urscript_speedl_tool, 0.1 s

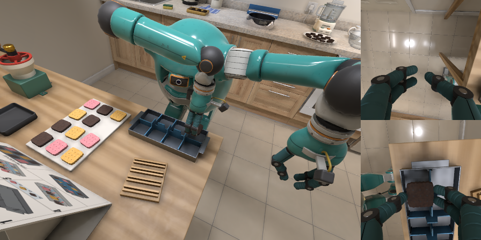R 89 435 430, -1 100 0, -42 -1 -91, 45, tips 0 -32 146, 12 30 147, -12 30 147. L 287 358 205, 11 99 -4, -91 11 41, 12, tips 0 15 145, 12 -14 146, -12 -14 146. Base. Camera 510, 6 69 72, 100 -8 0

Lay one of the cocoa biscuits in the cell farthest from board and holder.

speedl(in_tool([0.016, -0.006, 0.026, -0.03, -0.01, -0.04]), a=5) # right
rq_move(193) # right
set_thumb([0.000, 0.000, 0.000]) # right
set_index([0.000, 0.000, 0.000]) # right
set_middle([0.000, 0.000, 0.000]) # right
speedl(in_tool([0.000, 0.000, 0.000, 0.00, 0.00, 0.00]), a=5) # left
rq_move(231) # left
set_thumb([0.000, 0.000, 0.000]) # left
set_index([0.000, 0.000, 0.000]) # left
set_middle([0.000, 0.000, 0.000]) # left
set_base([0.000, 0.000, 0.00])
